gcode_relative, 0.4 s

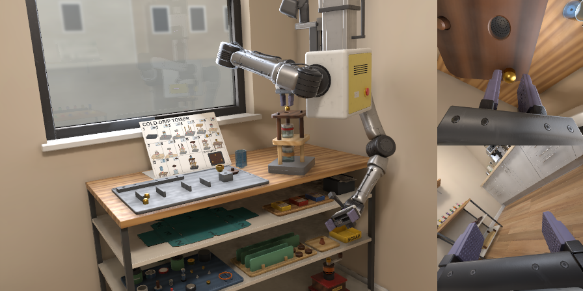R -98 238 682, -7 100 5, 85 8 -52, 94. L 287 -53 1110, 0 0 -100, 99 10 0, 29. Base. Camera -706 1717 1344, 62 -76 -21, -78 -62 -6

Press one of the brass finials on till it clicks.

T2 G91 G1 X-0.3 Y0.6 Z1.4 A0.0 B0.0 C0.0 S0.0
